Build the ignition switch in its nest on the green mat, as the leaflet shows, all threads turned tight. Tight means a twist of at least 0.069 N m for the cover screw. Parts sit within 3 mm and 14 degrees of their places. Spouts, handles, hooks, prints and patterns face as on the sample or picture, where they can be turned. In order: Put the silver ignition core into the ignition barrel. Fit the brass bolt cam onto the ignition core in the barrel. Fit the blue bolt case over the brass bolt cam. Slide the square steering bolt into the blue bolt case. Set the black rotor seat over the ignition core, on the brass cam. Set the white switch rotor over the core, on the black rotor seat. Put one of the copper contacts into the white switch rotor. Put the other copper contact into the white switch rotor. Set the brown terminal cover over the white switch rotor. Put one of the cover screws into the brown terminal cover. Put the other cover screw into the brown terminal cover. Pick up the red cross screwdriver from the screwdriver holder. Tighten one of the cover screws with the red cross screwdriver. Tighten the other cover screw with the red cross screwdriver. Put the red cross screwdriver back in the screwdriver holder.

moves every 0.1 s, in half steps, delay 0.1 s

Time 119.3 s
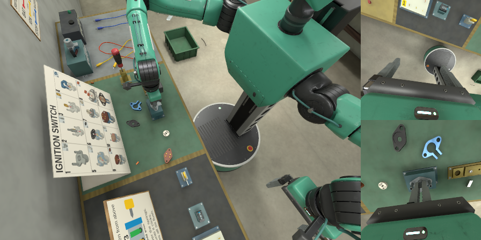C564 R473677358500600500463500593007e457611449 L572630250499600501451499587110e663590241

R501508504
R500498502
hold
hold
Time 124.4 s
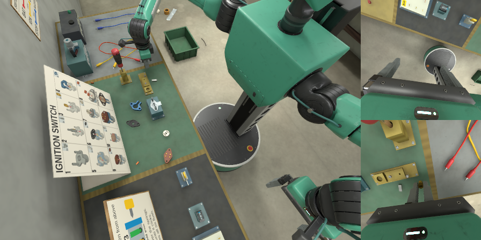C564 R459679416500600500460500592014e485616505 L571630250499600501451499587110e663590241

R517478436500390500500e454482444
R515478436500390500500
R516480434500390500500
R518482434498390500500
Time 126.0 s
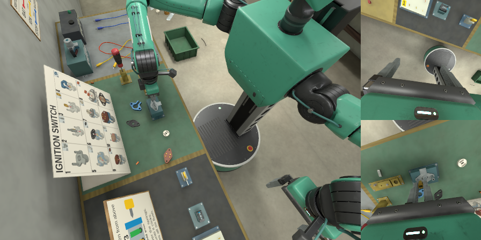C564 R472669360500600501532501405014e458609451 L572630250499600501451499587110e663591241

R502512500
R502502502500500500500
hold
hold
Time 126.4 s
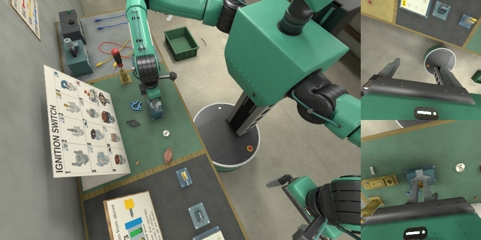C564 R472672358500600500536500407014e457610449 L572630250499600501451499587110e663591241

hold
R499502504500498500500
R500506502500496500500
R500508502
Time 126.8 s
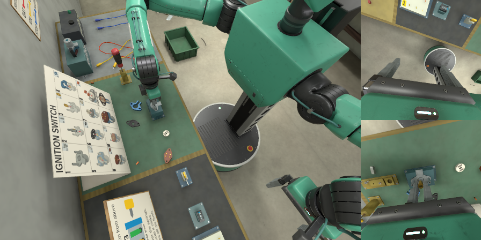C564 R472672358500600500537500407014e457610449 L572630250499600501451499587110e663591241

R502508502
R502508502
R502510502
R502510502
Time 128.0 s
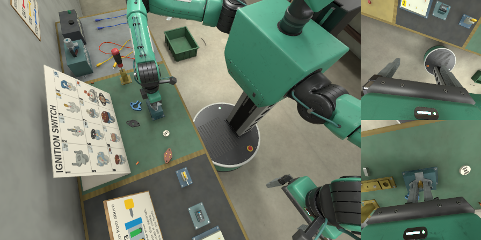C564 R472679358500600500538500407014e457613449 L572630250499600501451499587110e663591241

R502508502
R502498502
hold
hold
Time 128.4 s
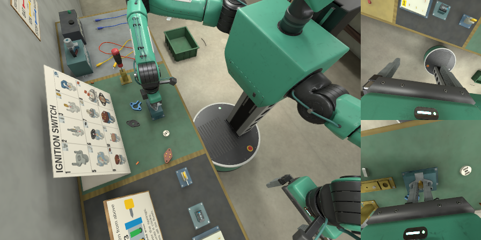C564 R472680358500600500538500408014e457614449 L572630250499600501451499587110e663591241

hold
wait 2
R500498502500500500510
R500498502500500500505
hold
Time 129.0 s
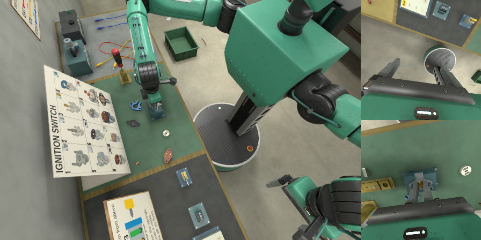C564 R472680358500600501538501408020e457614449 L572630250499600501451499587110e663591241

R502488502500500500497
R502474502
R499458504
R497448504500498500500
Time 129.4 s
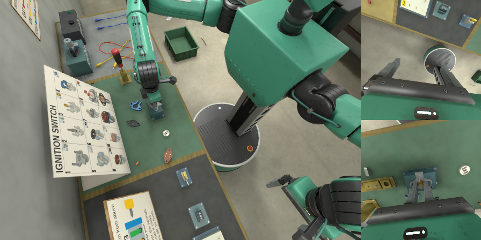C564 R472676358500600501538501408016e457612449 L572630250499600501451499587110e663591241

R470462506500478500500
R433492509500452500514
R412520513500436500500e502514513
R410536512500434500523e500518508
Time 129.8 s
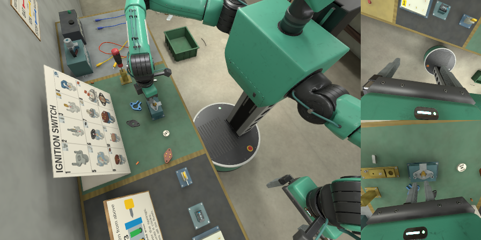C564 R463671359500600501558500419030e458612452 L572630250499600501451499587110e663591241

R429544510500444500500e499524504
R451546508500456502529e498524498
R474538505500472502500
R491528502498488502500
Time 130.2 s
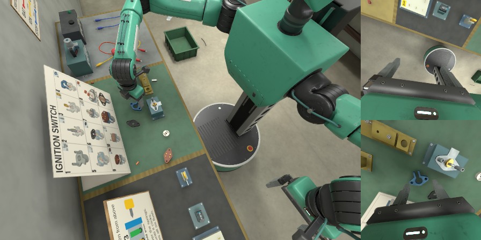C564 R450679361501600501583500444074e457615452 L571630250499600501451499587110e663591241

R500516502
hold
R500498502500500500500
hold
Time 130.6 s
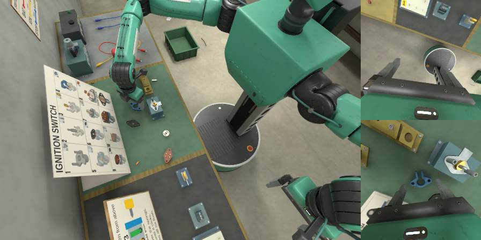C564 R449683361500600500585500448081e457617452 L572630250499600501451499587110e663591241

hold
R502504502
R502512502
R502520502
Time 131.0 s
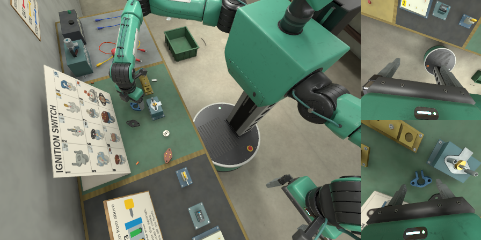C564 R449684361500600500586500448081e457617452 L572630250499600501451499587110e663591241

R502526502
R502524502
R502516502500500500482
hold
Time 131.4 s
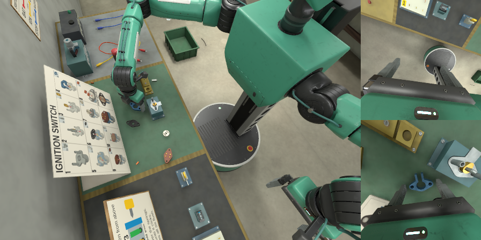C564 R449689361500600500585500448081e457620452 L572630250499600501451499587110e663591241

R500502500
R500500500
hold
R502490502500500500497
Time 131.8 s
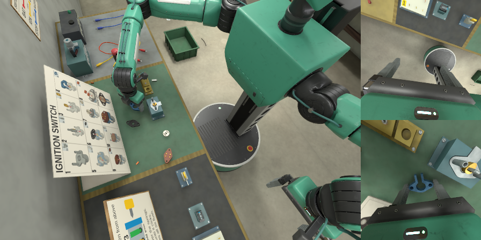C564 R449690361500600501586500448065e457620452 L572630250499600501451499587110e663591241

R502478502500502500500
R508452502500516500500
R518430500500534500500e500464502 Le498494502
R539420498500546502500
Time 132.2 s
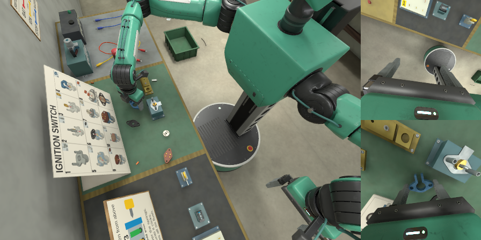C564 R450681361500600500579500438065e457616452 L571630250499600501451499587110e663591241

R560426498500552500500
R573440494500554500500
R579458494500550500500
R571482494500540500500e499482485
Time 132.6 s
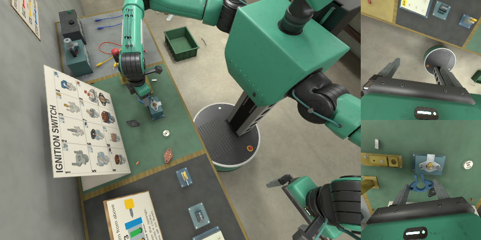C564 R462669359500600500554501416065e458611452 L572630250499600501451499587110e663590241

R556502497500530498500
R535514499500520498500
R516518501
R504514503
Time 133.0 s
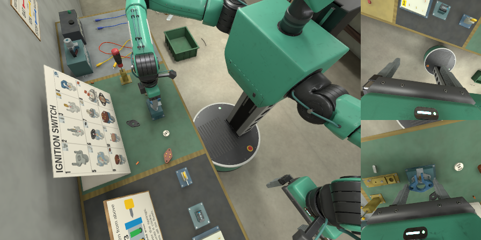C564 R472670358500600501536501407065e457609449 L572630250499600501451499587110e663591241

hold
hold
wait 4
R499498504
hold
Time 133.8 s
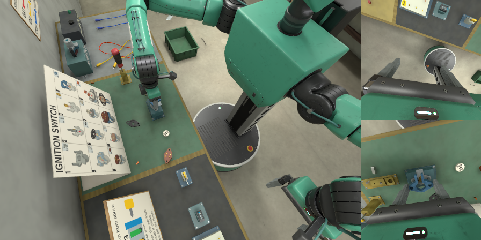C564 R472671358500600501536501407065e457610449 L572630250499600501451499587110e663591241

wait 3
R504500501
R504504501
R504508501
R502510502
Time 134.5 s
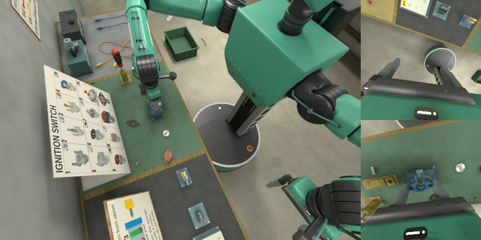C564 R473672358500600501536501407065e457610449 L572630250499600501451499587110e663591241

R502510502
R502508502
R502508502
R502510502
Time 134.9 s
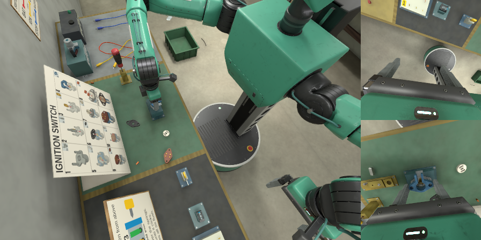C564 R473674358500600501536501407065e457612449 L572630250499600501451499587110e663591241

R502510502
R502510502
R500508502
R500510502
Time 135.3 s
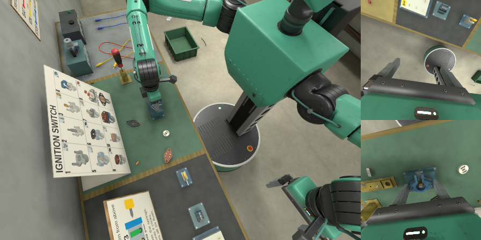C564 R473677358500600501536501407065e457613449 L572630250499600501451499587110e663591241

R502510502
R502510502
R501508504
R501508504
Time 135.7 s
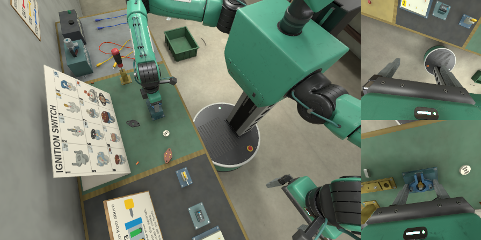C564 R473679358500600501536501407065e457614449 L572630250499600501451499587110e663591241

hold
R500498502
hold
hold
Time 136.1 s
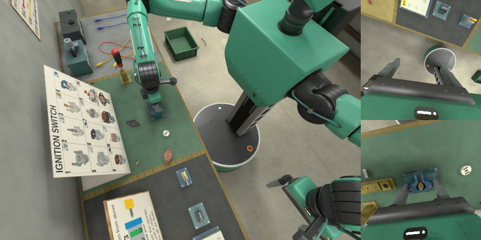C564 R473679358500600501536501407065e457615449 L572630250499600501451499587110e663591241

hold
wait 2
R502498502500500500509
hold
hold
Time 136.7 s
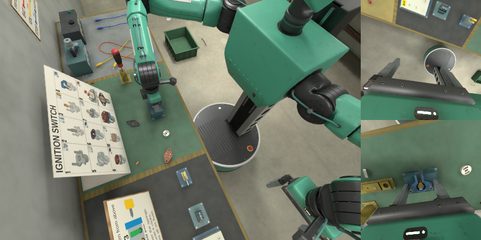C564 R473679358500600501536501407069e457615449 L572630250499600501451499587110e663591241

hold
hold
R502488502
R502470502
R501454504
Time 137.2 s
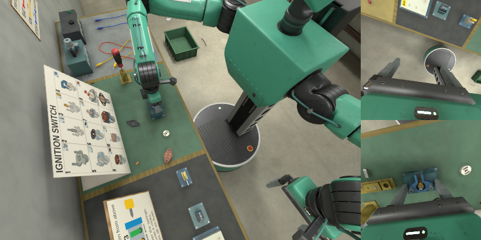C564 R473679358500600501536501407074e457614449 L572630250499600501451499587110e663591241

R501444506
R501458545500506500500
R501482596500516500491
R501502625500520500500e533502627
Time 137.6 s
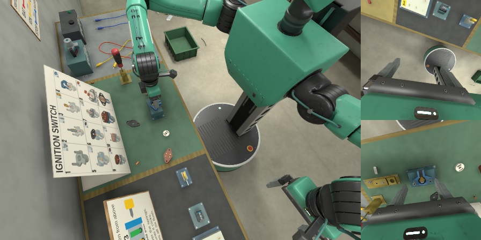C564 R473669361500600501535501406074e458610453 L572630250499600501451499587110e663591241

R503516623500518500482
R503528613500518500500
R503536607500518500477
R500540590500514500500
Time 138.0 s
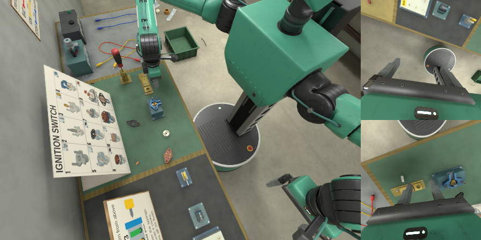C564 R473673390500600500520500402037e470614485 L572630250499600501451499587110e663591241

R502544570500512500500
R502542541
R502532519
R501518504
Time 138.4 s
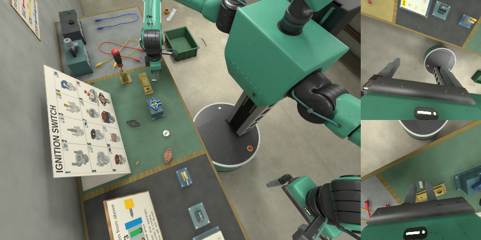C564 R473682402500600500513500401024e476618494 L572630250499600501451499587110e663590241

hold
hold
hold
hold
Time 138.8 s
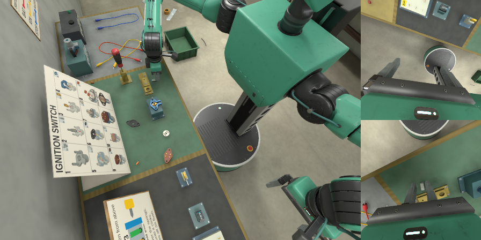C564 R473684402500600500513500401024e476618494 L572630250499600501451499587110e663590241

hold
hold
R502498498
hold
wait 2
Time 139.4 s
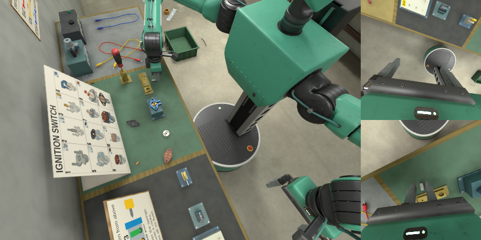C564 R473684402500600500513500401024e476618494 L572630250499600501451499587110e663590241

R502508502
R502516502
R500522500
R500524500e494500491
R502522502
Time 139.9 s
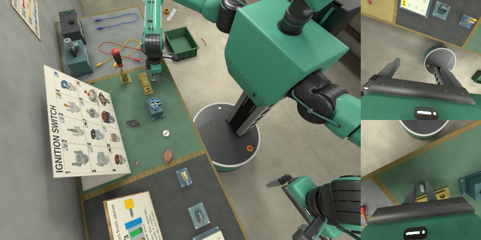C564 R473687402500600500513500401024e475619494 L572630250499600501451499587110e663590241

R502514502500502500484
hold
R502502500500500500500
hold
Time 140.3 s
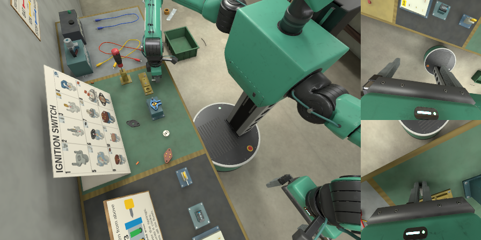C564 R473690402500600500512500401009e475619493 L572630250499600501451499587110e663590241

R502498500
R500484500
R502466492500498500500
R512448464500492500500
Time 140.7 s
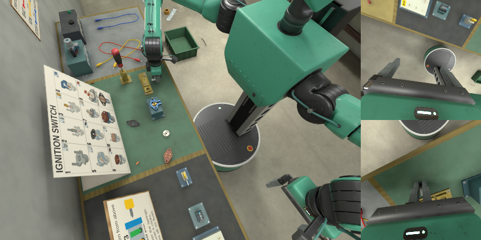C564 R473688402500600500512500401009e475619493 L571630250499600501451499587110e663590241

R520438433500484500500
R525442409500482500500
R525450399500482500500e446470393
R527460397500480500500
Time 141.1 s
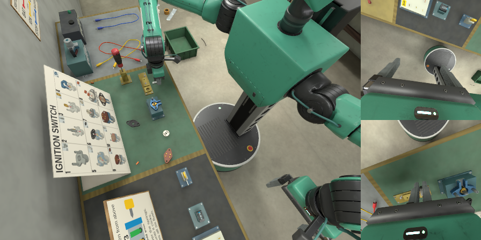C564 R477676386500600500523500403009e467615481 L572630250499600500451499587110e663590241

R527468399500482500500
R526488413500486500500
R520508433498488500500
R512518462
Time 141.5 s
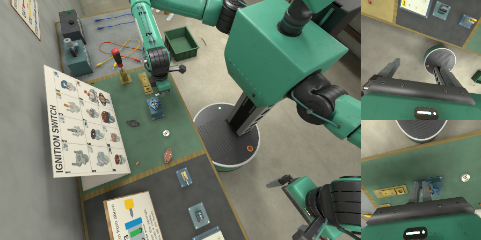C564 R482672366500600501535501406009e459611457 L572630250499600501451499587110e663591241

R505520487
R502514502
hold
hold
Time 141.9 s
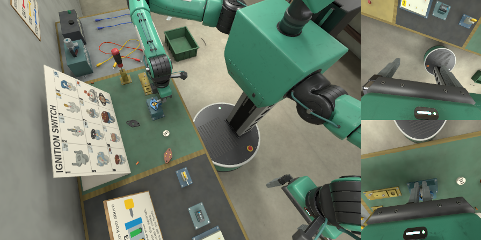C564 R483675363500600501537500407009e457613451 L572630250499600501451499587110e663591241

hold
R500500500
R500502502
R502506502
R502508502
R500510502
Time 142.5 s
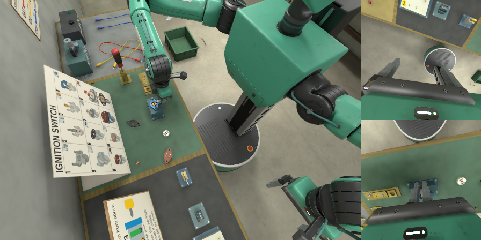C564 R483676362500600500537500407009e457614451 L572630250499600501451499587110e663591241

R498510502
R500510502
R500510502
R500510502
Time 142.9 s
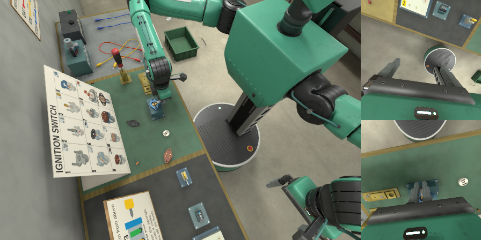C564 R483679362500600500537500407009e457615451 L572630250499600501451499587110e663591241

R500508502
R500506502
R502498502
hold
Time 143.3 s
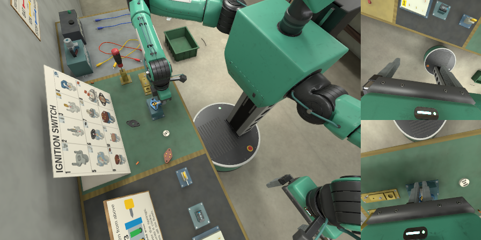C564 R483680362500600500537500407009e457616451 L572630250499600501451499587110e663591241

hold
hold
hold
hold
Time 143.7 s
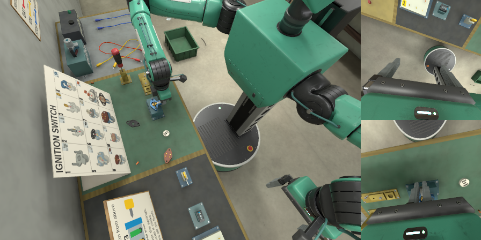C564 R483680362500600500537500407009e457616451 L572630250499600501451499587110e663591241

R500498502500500500508
hold
hold
hold
R502492502
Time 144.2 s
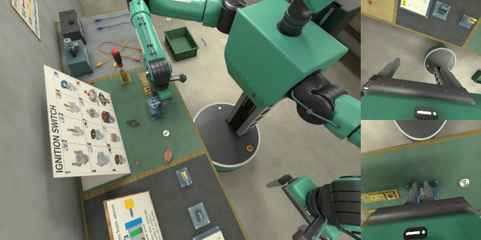C564 R482680362500600501537500407017e457616451 L572630250499600501451499587110e663591241

R502476502
R493462496500514502500
R475454483500542500500
R455458470500572500512
